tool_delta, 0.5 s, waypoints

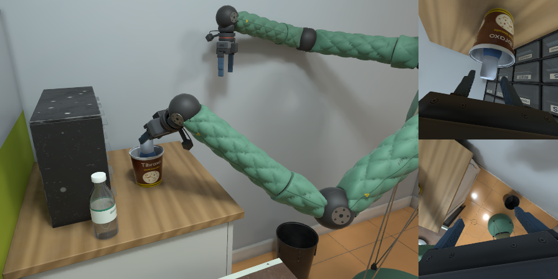R 70 181 1261, 0 100 0, 37 0 93, 110. L -186 339 895, -58 59 56, -69 0 -72, 56. Camera 511, 0 36 93, 100 0 0

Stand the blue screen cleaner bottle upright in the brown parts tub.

R500500500500500500500 L491501411500500500543
